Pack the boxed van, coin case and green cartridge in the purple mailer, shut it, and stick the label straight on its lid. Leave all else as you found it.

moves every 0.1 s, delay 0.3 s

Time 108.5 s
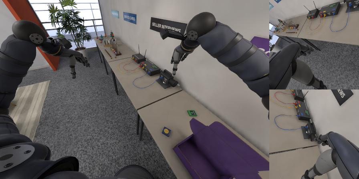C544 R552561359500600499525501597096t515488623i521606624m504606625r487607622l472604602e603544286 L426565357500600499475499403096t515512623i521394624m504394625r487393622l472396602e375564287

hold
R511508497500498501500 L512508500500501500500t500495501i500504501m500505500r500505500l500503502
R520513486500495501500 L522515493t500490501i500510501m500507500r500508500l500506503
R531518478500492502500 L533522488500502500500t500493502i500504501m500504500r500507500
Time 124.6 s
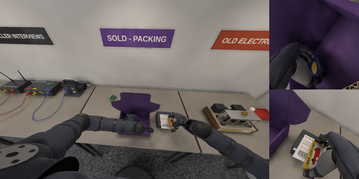C544 R561645320479598504508497600080t515499624i521594626m504595625r487595622l473589609e625594234 L491672333458591506492502400049t515486624i521420626m504424624r488429622l472425609e430610304

Lt500489499i500508499m500503499
Lt500496500i500503500m500501500
R500499500 L500498500t500501500i500499500m500499500l500499500
Lt501502500i500498500m500498500r500498500l500497500
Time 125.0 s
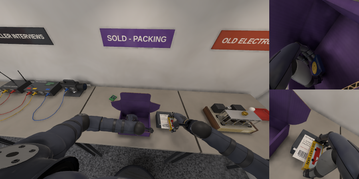C544 R561645320479598504508497600080t515499624i521594626m504595625r487595622l473589609e625594234 L491672333458591506492503400049t514486624i521420626m504423624r488428622l472425609e430610304

Lt501503500i500497500m500496500r500496500l500496500
Lt500504500i500496500m500495500r500495500l500495500
L499498499t500511500i500489500m500488501r500482500l500486499
L499487499t500516500i500484500m500482501r500479500l500481497
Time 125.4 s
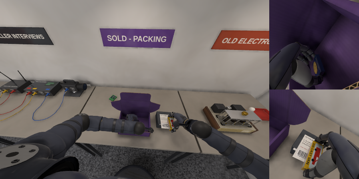C544 R561645320479598504508497600080t515499624i521594626m504595625r487595622l473589609e625594234 L491671333458591506492503400054t515489624i521418626m504421624r488426622l472423609e430610304

R498500500 L500474500r500483500
R488501502 L501460500m500492500r500490499e497488511
R475502504e488513517 L498452500m500497500l500497498e494484513
R462502508 L485456499499503497500e477482508
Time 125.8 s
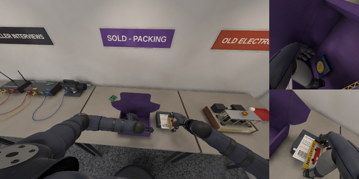C544 R561645320479598504508497600080t515499624i521594626m504595625r487595622l473589609e625595234 L491666333458591506492503400086t515504625i521402626m504404626r488405622l472404606e429609305

R454502510 L469466496498507494500r500499500e455479500
R448502511 L455478495497510491500
R447501510 L446487493496511490500
R447501510 L443491492496512489500
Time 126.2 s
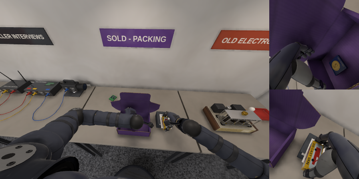C544 R549646322479598504508497600080t515499624i521594626m504595625r487595622l473589609e619599240 L487650332461592507488502401090t515506624i521400626m504401626r488401621l473404606e424604309

R449502510e459517529 L444491492496513488500
R451502510e460512527 L444491492496513488500
R455502509e462510523 L446492495496512489500
R464501507e469507517 L453498508496510490500
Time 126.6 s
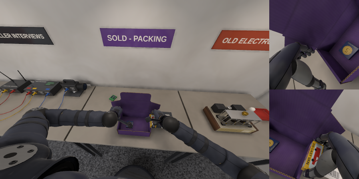C544 R525647327479598504508497600080t515499624i521594626m504595625r487595622l473589609e600612256 L463643329479598507469500405090t515506624i521400626m504401626r488400621l473404606e385583294

R475501505 L464505523497508491500
R488501503 L480510539499505494500
L495515549500503497500
L502518553
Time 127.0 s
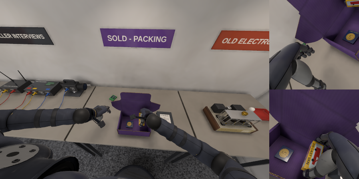C544 R509647331480598504508497600080t515499624i521594626m504595625r487595622l473589609e587615264 L444643332495600504455501411090t515506624i521400626m504401626r488400621l473404606e370560277

Rt501517501i500492501r500498500 L503519553500501499500
L502519552500501499500
L501518551500501499500e522518530
L501518551
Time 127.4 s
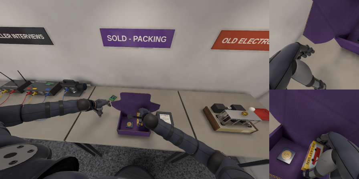C544 R508648331479598504508497600080t515499624i521594626m504595625r487595622l473589609e586615264 L442650353498600503452502412090t515506624i521400626m504401626r488400621l473404606e374568285

L502518552500501500500
L502519551500501499500
L502518551
L501518550501501499500
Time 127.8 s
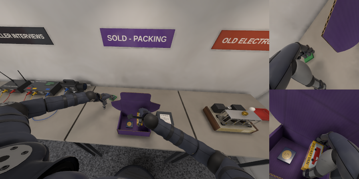C544 R508647331479598504508497600080t516500624i521595626m504595625r487595622l473589609e586615264 L443658375499600502451502413090t515506624i521400626m504401626r488400621l473404606e385575298

L501517548
L500514538500501500500
L501510525
L500506512
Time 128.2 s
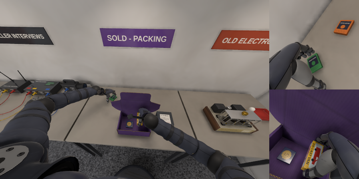C544 R508647331479598504508497600080t516500624i521595626m504595625r487595622l473589609e586615264 L444665397501600503450503414090t515506624i521400626m504401626r488400621l473404606e401583310

Rt499516500m499495500r501497500
hold
hold
R500512501 L500510500
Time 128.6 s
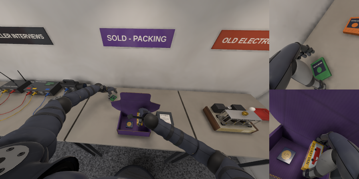C544 R508647331479598504508497600080t516500624i521595626m504595625r487595622l473589609e586615264 L444668404501600502449502414090t515506624i521400626m504401626r488400621l473404606e410587314

R500525502 L500519500
R500536501 L500521500
R500540501e496506491 L500515500
R500539500 L500508499
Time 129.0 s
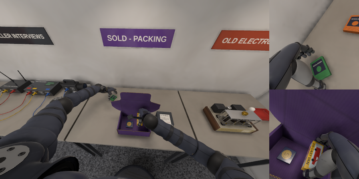C544 R508653331479598504508498600080t515499624i521595626m503595625r487594622l473589609e585617262 L444672404501600502449502414090t515506624i521400626m504401626r488400621l473404606e413589314

R500533500
R500525499
R500516499
R500508500
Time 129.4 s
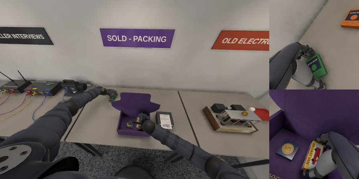C544 R508669331479598504508498600080t515499624i521595626m503595625r487594622l473589609e583620259 L444676404501600502449503414090t515506624i521400626m504401626r488400621l473404606e417592314

hold
L500500500
hold
Rt499512501i500494500m500496500r501498500 Lt500496500i500503500m500504500r500505500l499505502
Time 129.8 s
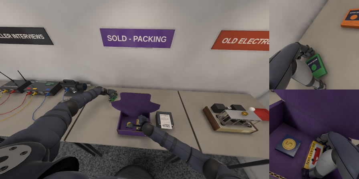C544 R508674331479598504508497600080t515499624i521595626m503595625r487594622l473589609e582621257 L444676404501600502449502414090t515506624i521400626m504401626r488400621l473404606e417592314

Rt500504500i500498500m500499500r500499500l500501500 Lt500495500i500504500
Rt500499500i500501500m500501500r500501500 Lt500495500m500504500r500505500l500506502
Rt500498500i500502500m500502500r500502500l500502499 Lt500495500i500503500m500504500r500505500l500504500
Rt500497500i500503500m500504500r500504500l500503499 Lt500494500i500503500m500505500r500505500l500502500
Rt500496500i500504500m500505500r500505500l500504498 Lt500494500i500503500m500505500r500505500l499499499
Rt500494500i500503501m500505500r500507500l499510496 Lt500494500i500503500m500505500r500505500
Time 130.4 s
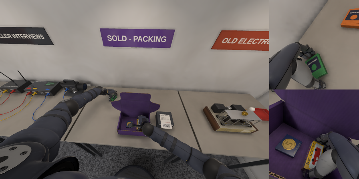C544 R508673331479598504508497600082t515498624i521595625m504596625r487595621l473590609e582621258 L444676404501600502449502414083t515502624i521404626m504405626r488405621l473412609e417592314

Ri500502500 Lt500494500i500503500m500505500r500505500l499497498
Ri500502500l499507497 Lt500494501i500503500m500505500r500505500l499497498
Rl500504498 Lt500494501i500503500m500505500r500505500l499492498
Ri500504499 Lt500495500i500503500m500505500r500505500
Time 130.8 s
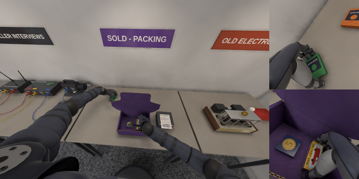C544 R508673331479598504508497600095t515491624i521601626m503602625r487602622l473596606e582621258 L444676404501600502449502414071t515496624i521409626m504411626r488413621l473417611e417592314

Ri500502499 Lt500501500i500503500m500505500r500501500
Li500503500m500500499r500499500
Li500503500
Li500504500m500499500
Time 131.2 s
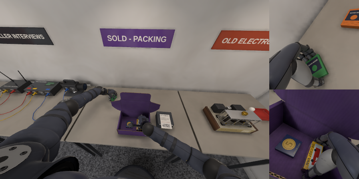C544 R508673331479598504508497600096t515490624i521603625m503602625r487603622l472602604e582621258 L444676404501600502449502414065t515494625i521412626m504416626r488417621l473411609e417592314

Ri500504499 Li500504500
Li500504500
Lt500496500i500501500m500501500r500501500
Ri500501500 Lt501490500i500503500m500502500
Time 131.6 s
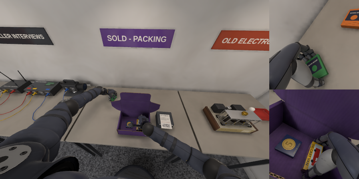C544 R508673331479598504508497600095t515490624i521599626m503602625r487603622l472602604e582621258 L444676404501600502449502414065t515496625i521416626m504416625r488416621l472409609e417592314

Lt501485499i500505499m500504499r500502500l500501500
R500498500 L500499500i500506499
R500488500 L500488501501500499500t501485499i500509499m500506499r500502500
R500474500 L500475499l500502500
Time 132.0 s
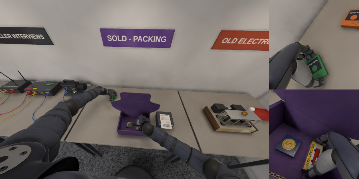C544 R508673331479598504508497600096t515490624i521603625m503602625r487603622l472602604e582621258 L444676404501600502449502414063t515494625i521417626m504416626r488417621l472410609e417592314

R500460500e508491511 L499465490500499500500t500485499e464472495
R502452499e509488514 L499464478500498500500r500502500e457467491
R509451499500500501500e514488510 L498473463500496500500
R518455498500500503500e521488504 L499483452500494499500l500501500
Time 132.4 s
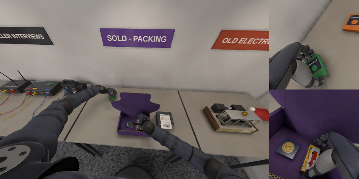C544 R508663331479598504508497600096t515491624i521603625m503602625r487603622l472602604e584619259 L444667402501600503449503414061t516493624i521417625m504417625r487417622l473413609e408586313

R533466496500499505500e533486492 L500488447499493499500
R545476494500499506500e543484481 L501488446499494499500
R551481493500500507500 L501487447499494499500t499485500l500501500
R551481494500500508500 L500488447499494499500
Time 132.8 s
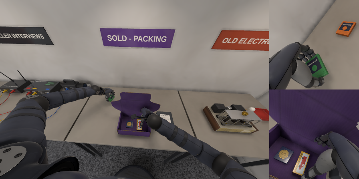C544 R516645331476597505507497600096t515491624i521603625m503603625r487603622l472602604e594613261 L443659384501600503456503410061t516493624i521417625m504417625r487417622l473414609e390575303

R550481496500500508500 L499488447500494500500
R549481499500500509500 L499489447500494500500
R545481511500499511500 L500489448499494500500l500501500
R539480524500499513500 L503489449499493499500
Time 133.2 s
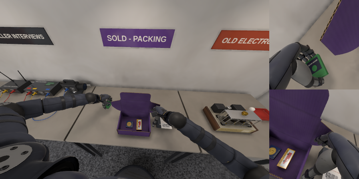C544 R536636328465594505508498600096t515491624i521603625m503603625r487603622l472602604e612605249 L442653362501600503464503407061t515493625i521417625m504417625r487417622l473415609e378571290

R530481536500500515500 L516491457499493499500
R521483540500500515500 L531494467499493500500
R514488535500500512500e499493515 L545497481499493500500l500501500
R510492525500500509500 L551499492500493500500
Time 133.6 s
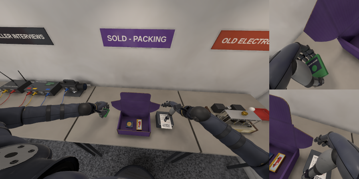C544 R552628337448586504507499600096t515491624i521603625m503603625r487603622l472602604e622596245 L445648341501600503474504404061t515494625i521417625m504417625r487417622l473416609e372566282

R505496512 L554500497500494500500e536539534
L554500497500494500500
L552500497500494500500
L549500497499495500500
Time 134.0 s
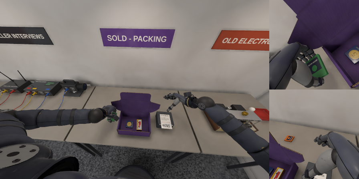C544 R556623348437578504506500600096t515491624i521603625m503603625r487603622l472602604e621593249 L465648335501600503484503401061t515494625i521417625m504417625r487417622l473417609e383581292

R500500500 L539499498500496500500
L527500498500497500500
L513500499
hold
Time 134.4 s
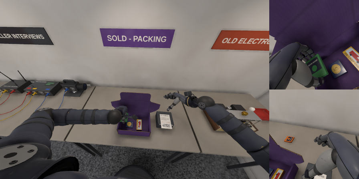C544 R556623348437578504507500600096t515491624i521603625m503603625r487603622l472602604e621593250 L484648334501600503491503400061t515494625i521417625m504417625r487417622l473417609e397592301

hold
hold
L503511499e504503500
L506523497e507508499
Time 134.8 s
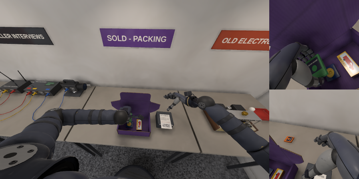C544 R556623348438578504507500600096t515491624i521603625m503603625r487603622l472602604e621593250 L489648334501600503493503400061t515494625i521417625m504417625r487417622l473417609e405597304

L506534497e508512495
L503538498e507513493
L501536499
L500530499
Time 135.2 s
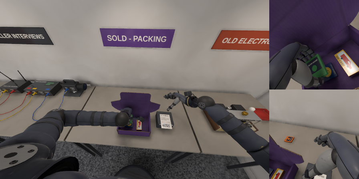C544 R556623348438578504507500600096t515491624i521603625m503603625r487603622l472602604e621593250 L490654333501600503493503400061t515494625i521417625m504417625r487417622l473417609e406598304

L500522500
L500516500
L500508500
hold
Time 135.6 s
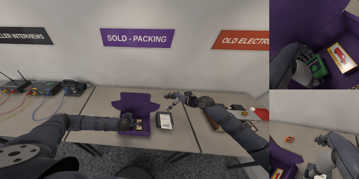C544 R556623348438578504507500600096t515491624i521603625m503603625r487603622l472602604e621593249 L491669333501600503493503400061t515494625i521417625m504417625r487417622l473417609e409604300

hold
Rt500505500i500495500m501496500r500496500l500497502 L500499500t500488500i500506500m500504500l500501500
Rt500513500i500488500m501488500r500488500l500491504 Lt500496500i500502500m500501500r500501500
Rt500513500i500488500m500488500r500488500l500491504 L500499500t500501500i500499500m500499500r500499500l500499500
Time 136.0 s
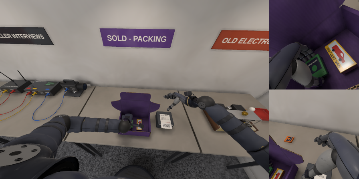C544 R556623348438578504507500600096t515491624i521603625m503603625r487603622l472602604e621593250 L491671333501600503493503400061t515494625i521417625m504417625r487417622l473417609e409605300

Rt500512500i500489500m500488500r500488500l500493503 Lt500502500i500498500m500498500r500498500l500497500
Rt500514500i500488500m500488500r500488500l500490502 L500499500t500503500i500497500m500497500r500496500l500495500
Rt500507500i500489500m500488500r500488500 L500497500t500504500i500496500m500496500r500495500l500496500
Rt500505500i500496500m500495500r500495500l500494500 L500488500t500505500i500492500m500492500r500491500l500492498
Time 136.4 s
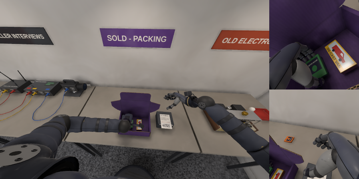C544 R556623348438578504507500600069t515505624i521589626m504589625r487590622l472593608e621593250 L491671333501600503493503400065t515496625i521416625m504416625r487416622l472416609e409605300

Rt500503500i500497500m500496500r500496500l500496500 L499477500t500502500m500493500
Rt500503500i500498500l500496500 L499463500e494487508
Rt500501500m500499500 L498454500500500499500l500498500e492482510
Rt500506499i500495499m500497499 L490452500500500497500e481478505
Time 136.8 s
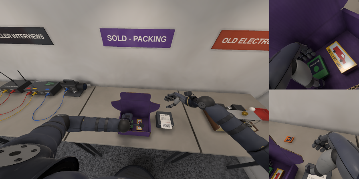C544 R556623348438578504507500600051t515514624i521579626m504579625r487580622l473583609e621593249 L491666333501600503493503400077t515500625i521408625m504408626r487408622l472407608e408603300

Rt500502500i500498500m500499500 L479456501499500494500l500499500e467473497
Ri500501500 L466464503499500489500e452465484
Rt500498500 L456471503498500486500e442456471
Rt500499500m500501500 L452474502498501485500e442447462
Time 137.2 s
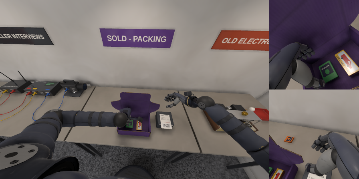C544 R556624348437578504507500600042t515518624i521575625m504576625r487578622l472580609e621594249 L486647333506600503493503400078t515500625i521407625m504407625r487406622l472405607e400594302

L452475502498501485500
L453475503498500485500
L453476505498500485500
L456478513498500484500
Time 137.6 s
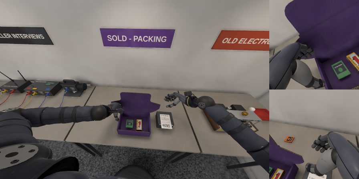C544 R557623348438578504507500600046t515517624i521577625m504577625r487578622l472580609e621594249 L468635334527596500493502400078t515500625i521407625m504407625r487406622l472405607e377573287

L461482523498501484500
L473488529498501485500
L484495532499500488500
L491498532499499490500
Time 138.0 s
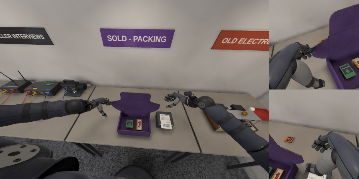C544 R556623348437578504507500600046t515516624i521577625m504577625r487578622l472580609e621594250 L450626339548588497492501400078t515500625i521407625m504407625r487406622l472405607e367552272

L494499527499500492500
L495500521499500494500
L497500512500500496500
hold
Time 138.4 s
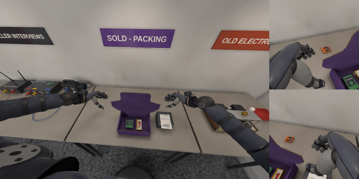C544 R556623348438578504507500600046t515516624i521577625m504577625r487578622l472580609e621594249 L446624351560580496493500400078t515500625i521407625m504407625r487406622l472405607e368553272

hold
hold
L500500500
R498501500t500504500i500496500m500496500r500496500l500496500 L502500500t500497500i500505500m500504500r500504500l500504501
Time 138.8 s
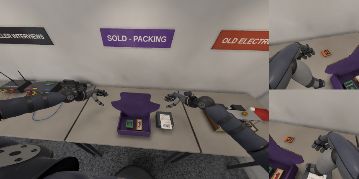C544 R556623348438578504507500600046t515516624i521577625m504578625r487578622l472580609e621594249 L445624355563577496493501400078t515500625i521407625m504407625r487406622l472405607e368556274

R488504500t500505500i500495500m500495500r500495500l500495500 L513503499t500496500m500505500r500505500l500504502
R476508500500500501500i500495500m500495500r500495500l500495500 L526506498499500501500i500505500m500505500r500505500l500503501
R468510501t500504500i500495500m500495500r500495500l500495500 L533509498t500496500i500505500m500505500r500505500l500508501
R467510502t500503500i500495500m500495500r500495500l500495500 L534509499t500496500i500505500m500505500r500505500
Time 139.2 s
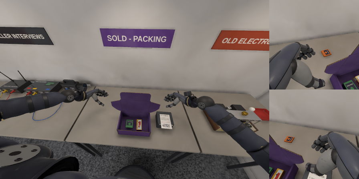C544 R556624348438578504507500600042t515518624i521575625m504575625r487576622l472578609e621594250 L445624355563577496493501400074t515498625i521410625m504409625r487408622l472408608e368556275

R470509502t500503500i500495500m500495500r500495500l500495500 L530509498i500505500m500505500r500505500l500506500
R476507501t500504500i500495500m500495500r500495500l500495500 L524507498t500496500i500505500m500505500r500505500l500505500
R487504500i500495500m500495500r500495500l500495500 L514504498t500496500i500505500m500505500r500505500l500505500
R496501500t500504500i500495500m500495500r500495500l500495500 Lt500496500i500505500m500505500r500505500l500505500
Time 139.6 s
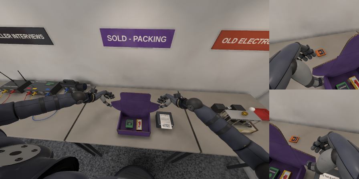C544 R541628348437577504507500600030t515523624i521568625m504568625r487569622l472571609e614600254 L461628354563578495493499400062t515493625i521417625m504416625r487416622l472417609e372566281

Rt500504500i500495500m500495500r500495500l500495500 Lt500496500i500505500m500505500r500505500l500505500
Rt500504500i500495500m500495500r500495500l500495500 Lt500496500i500505500m500505500r500505500l500505500
Rt500504500i500495500m500495500r500495500l500495500 Lt500496500i500505500m500505500r500505500l500505500
Rt500504500i500495500m500495500r500495500l500495500 Lt500495500i500505500m500505500r500505500l500505500
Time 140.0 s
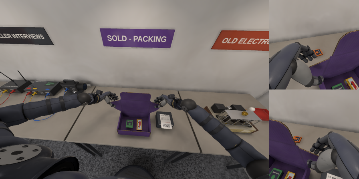C544 R538629349437577504507500600020t515527624i521563625m504563625r487563622l472565609e612602256 L464629354563578495493500400052t515489625i521422625m504422626r487421622l472422609e373569282

Rt500504500i500494500m500495500r500495500l500495500 Lt500495500i500505500m500505500r500505500l500505500
Rt500505500i500494500m500495500r500494500l500495500 Lt500495500i500505500m500505500r500505500l500505500
Rt499505500i500495500m500495500r500495500l501495500 Lt500494500i500505500m500505500r500505500l500505500
Rt499505500 Lt500494500i500505500m500505500r500505500l500505500
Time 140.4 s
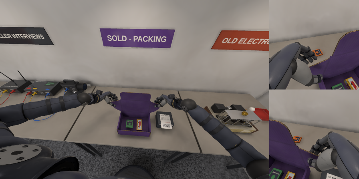C544 R538629349437577504507500600008t516532624i521556626m504556625r487556622l472558609e612602255 L464629354563578495493500400039t515483625i521429625m504429626r487428622l472430609e373569282

Rt500505500 Lt500494500i500505500m500505500r500505500l500505500
Rt501505498i500496498m500499499r500495500l500495500 Lt500494500i500505500m500506500r500505500l500505500
Rt501510496i500493497m500497498l500496500 Lt500494500i500505500m500506500r500505500l500505500
Rt501514494i499491496m500496497r501496498 Lt500494500i500505500m500506500r500505500l500505500
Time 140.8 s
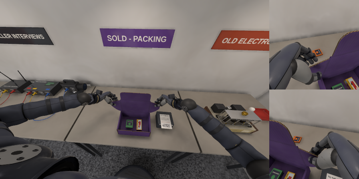C544 R538629349437577504507500600001t515536625i521552626m504552626r487552622l473553609e612601256 L464629354563578495493500400027t515477625i521435625m504434626r487434622l472435609e373569282

Rt501515495i499492497m500497498r501496498 Lt500494500i500505500m500506500r500505500l501505500
Lt500494500i500505500m500506500r500505500l501505500
Rm500498499r501498499 Lt500494500i500505500m500506500r500505500l500505500
Rr501497499 Lt500494500i500506500m500505500r500505500
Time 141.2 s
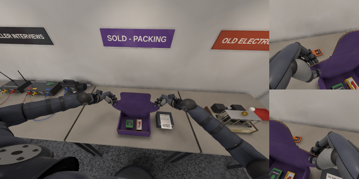C544 R538629349437578504507500600000t515537624i521550625m504550624r487549622l473549609e612601255 L464629354563578495493499400013t515470625i521441626m504442626r487440622l472442609e373569282

Lt500494500m500501500r500505500
Lm500500499
Lt500494497i500503498m500503498r500506500l500504500
Lt501488495i499506497m500505497r500502499
